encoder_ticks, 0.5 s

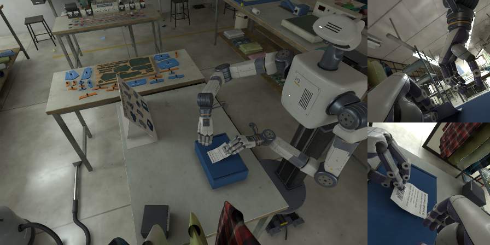R joints 61 37 -65 94 81 -64 -23, 554 -81 908, -1 -2 -100, 31 95 -2, 26, tips 15 26 125, 21 67 125, 4 67 125, -12 68 122, -27 70 109. L joints 0 12 -54 113 -81 -58 84, 478 3 904, 85 -4 -52, -53 -10 -84, 0, tips 15 -40 123, 22 -50 126, 4 -53 124, -13 -46 121, -27 -49 109. Torso joints 700. Base. Camera 874 604 1799, -19 -68 -71, -95 30 -4
2742,2471,1305,3122,2972,1321,1782,26,15,26,125,21,67,125,4,67,125,-12,68,122,-27,70,109,2047,2181,1429,3329,1125,1391,3008,0,15,-40,123,22,-50,126,4,-53,124,-13,-46,121,-27,-49,109,700,0,0,2048

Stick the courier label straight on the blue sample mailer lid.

2734,2377,1254,3119,2866,1356,1906,26,15,26,125,21,67,126,4,67,125,-12,68,122,-27,70,109,2038,2185,1422,3313,1103,1388,3037,0,18,-49,120,20,-43,122,4,-50,123,-13,-46,121,-27,-49,109,701,0,0,2048
